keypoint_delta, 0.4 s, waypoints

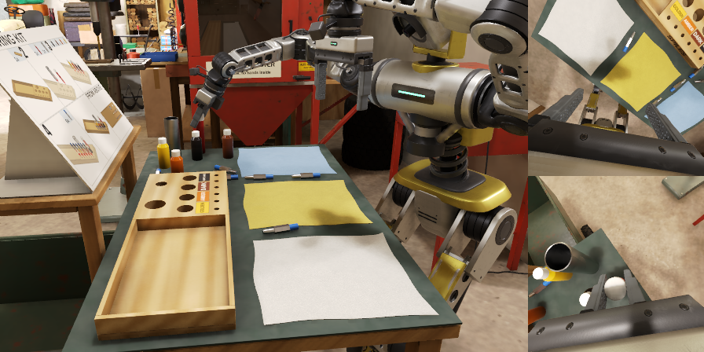R -218 349 1332, -48 87 14, 28 0 96, 29. L 151 178 852, 0 100 0, -55 0 83, 110. Base. Camera 453, 0 37 93, 100 1 0

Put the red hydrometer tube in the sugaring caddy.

R500492500503499510497499491 B500500500
